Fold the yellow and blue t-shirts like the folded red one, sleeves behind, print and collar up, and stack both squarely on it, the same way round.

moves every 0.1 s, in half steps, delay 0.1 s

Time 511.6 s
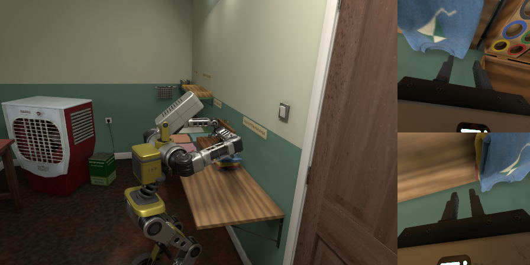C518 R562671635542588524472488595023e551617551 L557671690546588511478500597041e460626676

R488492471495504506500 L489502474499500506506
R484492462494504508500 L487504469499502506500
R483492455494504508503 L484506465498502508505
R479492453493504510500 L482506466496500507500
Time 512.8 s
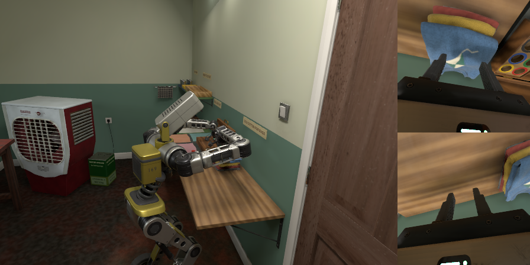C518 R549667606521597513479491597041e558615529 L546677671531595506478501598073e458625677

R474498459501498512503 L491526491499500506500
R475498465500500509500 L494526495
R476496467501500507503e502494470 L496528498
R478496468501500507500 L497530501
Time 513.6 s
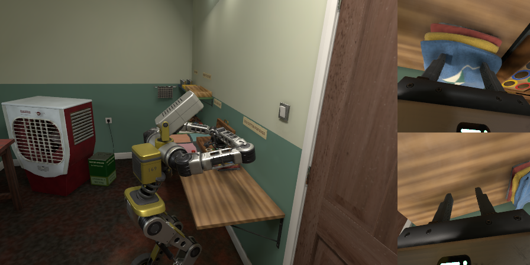C518 R539666593510598515479487597047e560615517 L544688669527596506478501598073e458629677

R493500492 L500514500
L500508500
hold
hold
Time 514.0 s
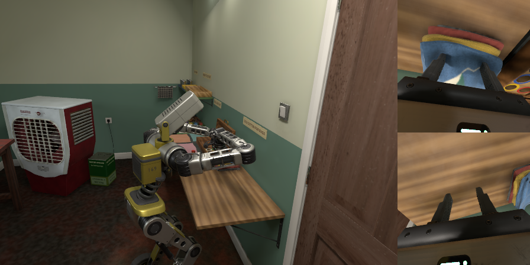C518 R537666591509598515479487597050e560615516 L544691669527596506478501598073e458631677

R500500500
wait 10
L500504500
R500500500501500503505 L499506502
L499508502
R500500500500500500506 L499508502499500502503
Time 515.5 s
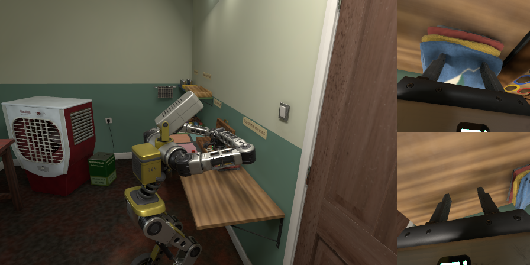C518 R537666591508599515479487597055e560615515 L544692669527596506478501598073e458631677

L499508502
R500500500500500500506 L498506499502500501507
L498504499
R502500501500500500507 L498502499500500500507
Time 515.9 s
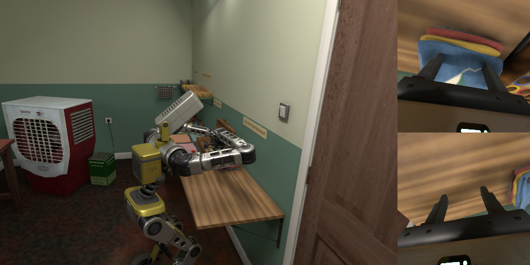C518 R537666591508599515479487597067e560615515 L544692669527596506478500598082e458631677

hold
R500500500500500500507 L498498499499500502503
L498490499
R500500500500500500507 L499480497
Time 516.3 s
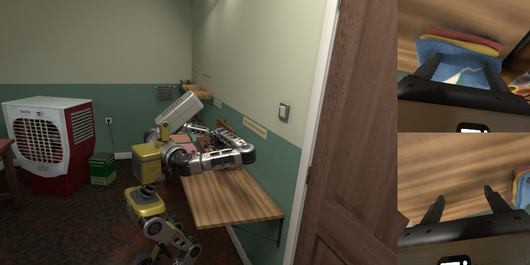C518 R537666591508599515479487597081e560615515 L543692669526596505478501597091e458631677

L499466497
R500500500500500500505 L498456499501500498504
L496452500502502496500
R500500500500500500504 L492452498503502495503
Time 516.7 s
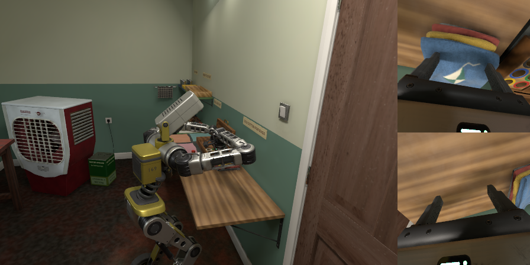C518 R537666591508599515479487597093e560615515 L543684669527596506478501598095e457628677

L488450496502500492500
R500500500500500500504 L485448494501500489503e470476509
L483448494501500489500e469476509
R500500500500500500504 L481446493503500490503e469478507
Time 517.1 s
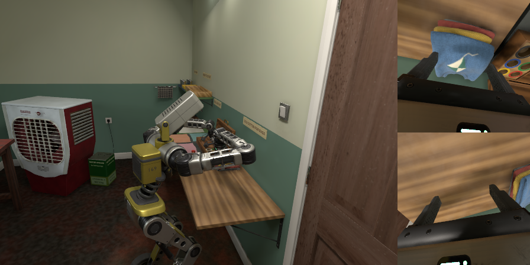C518 R537666591508599515479487597101e560615515 L540672668534594507479501598101e450623679

L481446493503500490500
L481446493501500489500
L481446493501500489500
R500500500500500500503 L481444493501500489504
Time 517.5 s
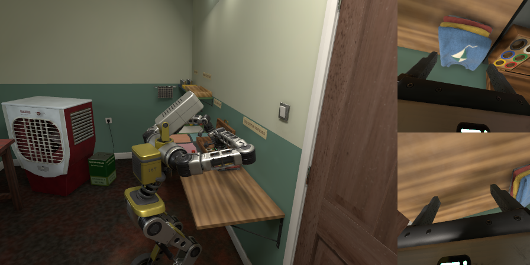C518 R537665591508599515479487597105e560615515 L536662667541591508478501598104e445620680

L480444490503500490500
L480446490503500490500
L482452491503500490500
L486458493502500492500
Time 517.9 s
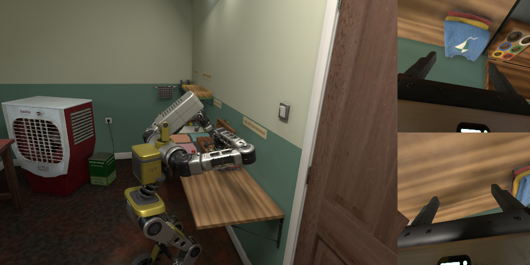C518 R537665591508599515479487597108e560615515 L532650664548587510478500598108e439617681

L489468494501500494500
L493478496
L496490498
hold
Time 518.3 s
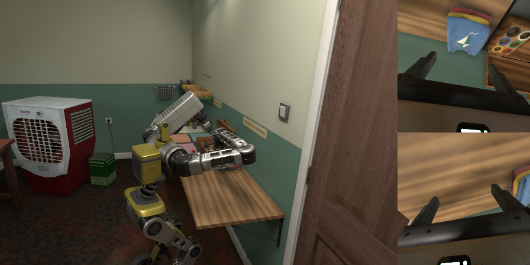C518 R537665591508599515479487597108e560615515 L530643663551585511478500598108e436615681

L501500498
hold
hold
hold
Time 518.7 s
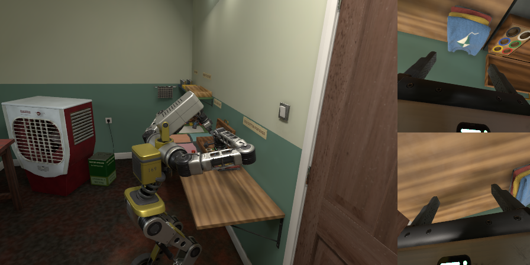C518 R537665591508599515479487597108e560615515 L530643663551585511478501598108e436615681

hold
hold
hold
hold
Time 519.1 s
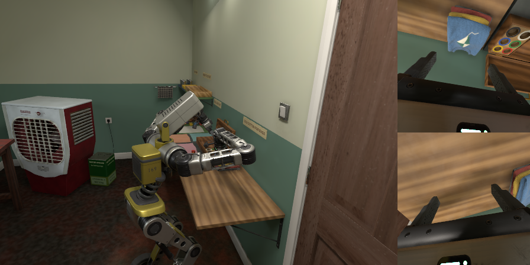C518 R537665591508599515479487597108e560615515 L530643663551585511479501598108e436615681

done
